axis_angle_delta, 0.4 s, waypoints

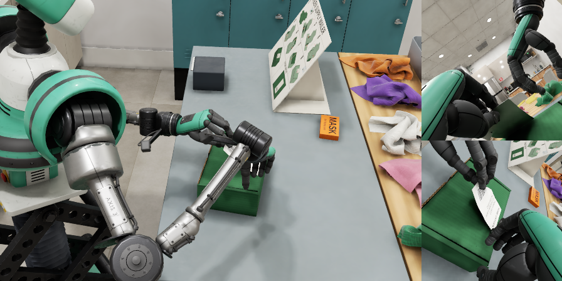R 392 -348 926, 0 0 -100, 78 63 0, 32, tips 15 23 124, 21 69 125, 4 70 125, -12 71 122, -27 73 109. L 422 -226 940, 53 -67 -52, -28 45 -85, 0, tips 14 -45 123, 20 -55 125, 1 -53 125, -12 -46 119, -27 -51 109. Base. Camera -246 -1012 1719, 49 63 -60, 80 -60 2

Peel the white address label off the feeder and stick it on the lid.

right position: 1.4 0.8 0.0; rotation: 0.06 0.07 -1.00 0.4; gripper: 3.0; thumb: -0.1 0.1 0.1; index: 0.0 0.0 0.0; middle: 0.0 0.0 0.0; ring: 0.0 0.0 0.0; little: 0.0 0.0 0.0
left position: -1.1 1.3 -2.5; thumb: 0.4 -3.4 -2.0; index: -0.1 2.6 -1.4; middle: 0.4 1.5 -0.9; little: 0.0 0.0 0.0
base: 0.0 0.0 0.0
